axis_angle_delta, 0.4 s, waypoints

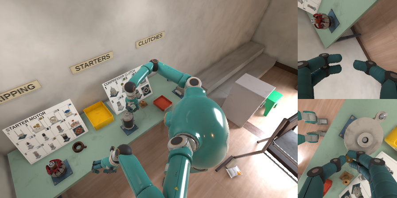R 443 -35 193, 0 0 -100, 99 12 0, 2, tips 0 -10 145, 12 8 147, -12 10 146. L 425 432 242, 54 27 -79, -76 -25 -60, 20, tips 0 19 130, 12 -18 131, -12 -18 131. Base. Camera 100 606 1087, 22 -65 -73, -95 -32 0

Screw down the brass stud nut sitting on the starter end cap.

right position: 0.1 0.3 0.2; rotation: 0.00 0.00 -1.00 49.9; gripper: 0.0; thumb: 0.0 1.5 -0.8; index: 0.0 -1.2 -0.6; middle: 0.0 -1.2 -0.5
left position: 0.0 0.0 0.0; rotation: -0.93 -0.37 0.05 0.4; thumb: 0.0 0.0 0.0; index: 0.0 -0.1 0.0; middle: 0.0 0.0 0.0
base: 0.0 0.0 0.0
